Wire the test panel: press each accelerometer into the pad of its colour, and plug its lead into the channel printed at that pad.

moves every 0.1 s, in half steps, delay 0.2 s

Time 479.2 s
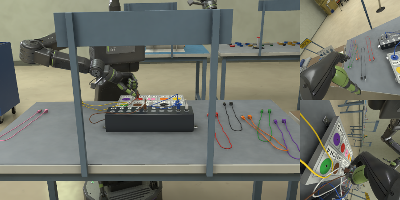C519 R485612601569564465545500589003t514534624i516558625m507545563r490542556l478542551e372558589 L581554631500600501463499593096t515512623i521394624m504394625r487393622l472396602e586544718

hold
hold
R503512518
R506524533
R504530528e523492488
R499530516e517500493
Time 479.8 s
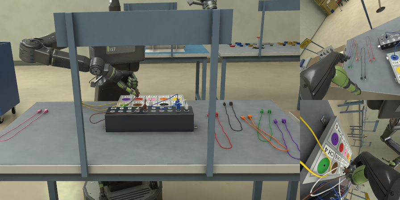C519 R485611601569564465545500589003t514534624i516558625m507545563r490543556l478542551e373557588 L581554631500600501463499593096t515512623i521394624m504394625r487393622l472396602e586544718

R498520506e504508498
R498510502
R496504496
R497500492
R495498488
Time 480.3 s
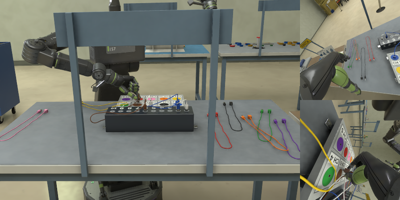C519 R487618606569564465545500589003t514534624i516558625m507545563r490543556l478542551e376557587 L581554631500600501463499593096t515512623i521394624m504394625r487393622l472396602e586543718

R495496486e492502503
R493498483e494502504
R495498482e490510505
R495498484
R493498483
